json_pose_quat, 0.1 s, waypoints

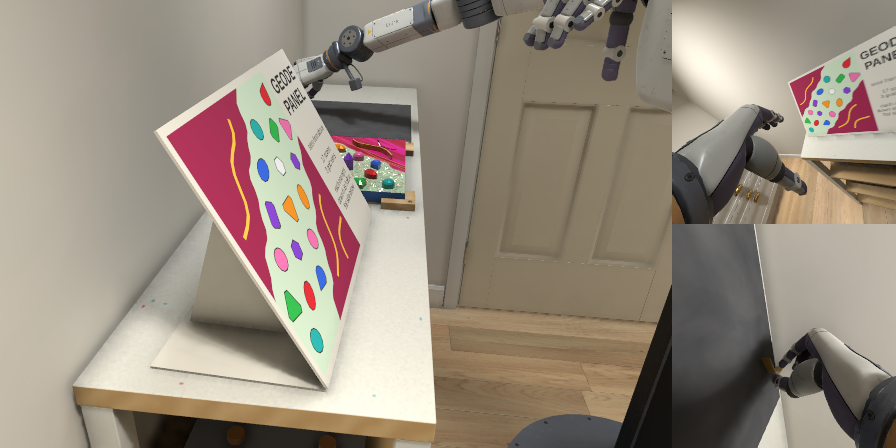R 363 -922 888, 0 -64 -76, 100 -6 5, 4, tips 15 33 125, 15 61 126, 7 44 74, -10 40 66, -21 39 60. L 381 22 1162, 35 0 -94, -94 -2 -35, 96, tips 15 12 123, 21 -106 124, 4 -106 125, -13 -107 122, -28 -104 102. Base. Camera 832 470 1257, -34 -82 -45, -93 37 2
{"right": {"position": [0.363, -0.922, 0.888], "rotation": [0.250, 0.689, 0.638, -0.235], "gripper": 0.004, "thumb": [0.015, 0.033, 0.125], "index": [0.015, 0.061, 0.126], "middle": [0.007, 0.044, 0.074], "ring": [-0.010, 0.040, 0.066], "little": [-0.021, 0.039, 0.060]}, "left": {"position": [0.381, 0.022, 1.162], "rotation": [0.124, -0.703, 0.689, -0.124], "gripper": 0.096, "thumb": [0.015, 0.012, 0.123], "index": [0.021, -0.106, 0.124], "middle": [0.004, -0.106, 0.125], "ring": [-0.013, -0.107, 0.122], "little": [-0.028, -0.104, 0.102]}, "base": [0.000, 0.000, 0.000]}

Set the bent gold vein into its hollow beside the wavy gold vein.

{"right": {"position": [0.363, -0.923, 0.878], "rotation": [0.251, 0.689, 0.638, -0.235], "gripper": 0.000, "thumb": [0.015, 0.039, 0.125], "index": [0.016, 0.055, 0.126], "ring": [-0.010, 0.041, 0.066]}}
